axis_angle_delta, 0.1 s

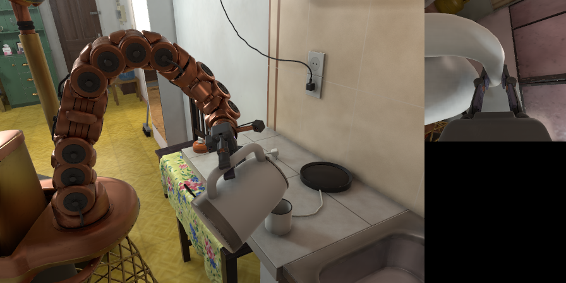R 494 -186 1154, -3 -98 -19, -28 -17 94, 22. Camera 462 -745 1489, 1 90 -43, 100 -4 -6

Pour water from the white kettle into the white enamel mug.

position: 0.0 0.1 0.2; rotation: -0.50 0.87 0.00 0.5; gripper: 0.0
